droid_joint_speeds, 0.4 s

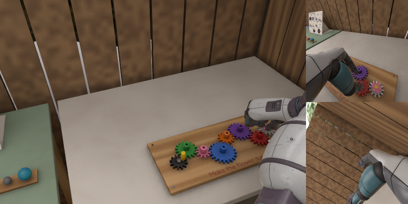R joints 7 15 -6 116 -108 27 -140, 623 -75 348, 30 95 10, 95 -30 6, 119, tips 21 -14 152, 30 130 154, 6 130 155. L joints 17 20 -40 116 -18 -98 105, 554 88 90, 32 -21 -92, -51 -86 2, 15, tips 22 -32 153, 23 -82 155, 9 -54 86. Torso joints 569. Camera 8 508 667, 78 -12 -62, -17 -98 -2

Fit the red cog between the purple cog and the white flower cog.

[0.00, 0.00, 0.00, 0.00, 0.01, 0.00, 0.00, 0.00, 0.000, 0.000, 0.000, 0.000, 0.000, 0.000, 0.000, 0.000, 0.000, -0.03, 0.17, 0.22, 0.27, 0.11, -0.24, -0.04, 0.78, 0.002, 0.010, 0.000, 0.000, -0.014, 0.001, 0.000, 0.001, 0.004, -0.001]
